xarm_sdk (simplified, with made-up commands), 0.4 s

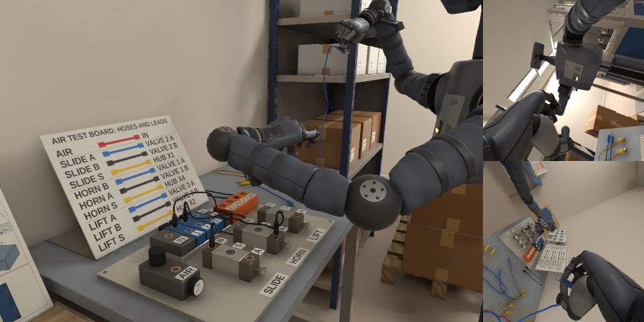R 358 -333 1295, 52 3 -86, 34 91 24, 0, tips 17 36 105, 19 56 108, 7 45 63, -10 43 56, -22 41 51. L 460 88 1055, -39 -76 -52, 76 5 -65, 13, tips 17 -27 106, 17 -67 108, 7 -44 74, -10 -41 66, -22 -39 59. Base. Camera 448 938 1251, 18 -95 -25, -98 -19 0
right.set_servo_cartesian([358.1, -332.9, 1295.5, 164.3, 27.3, 151.9])
right.set_gripper_position(0)
right.move_thumb(16.6, 36.0, 105.1)
right.move_index(18.7, 55.6, 108.1)
right.move_middle(6.5, 44.7, 62.9)
right.move_ring(-10.4, 43.0, 55.7)
right.move_little(-21.9, 41.4, 51.2)
left.set_servo_cartesian([459.9, 87.6, 1054.5, -128.6, 34.2, 128.9])
left.set_gripper_position(116)
left.move_thumb(17.3, -27.1, 106.4)
left.move_index(17.5, -66.7, 107.5)
left.move_middle(6.6, -43.6, 74.3)
left.move_ring(-10.2, -40.5, 65.9)
left.move_little(-21.8, -39.0, 59.3)
base.move(0.0, 0.0, 0.0)

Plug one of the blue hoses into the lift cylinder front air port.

right.set_servo_cartesian([389.8, -276.8, 1253.0, 158.4, 27.1, 155.7])
right.move_thumb(19.8, 55.0, 94.0)
right.move_index(23.6, 34.7, 92.2)
right.move_middle(6.6, 44.8, 62.9)
right.move_ring(-10.5, 43.3, 55.3)
right.move_little(-21.3, 40.5, 51.5)
left.set_servo_cartesian([460.3, 88.0, 1054.6, -128.6, 34.3, 128.9])
left.set_gripper_position(118)
left.move_thumb(17.3, -26.9, 106.4)
left.move_index(17.5, -66.4, 107.5)
left.move_middle(6.6, -43.1, 74.0)
left.move_little(-21.5, -39.0, 59.4)
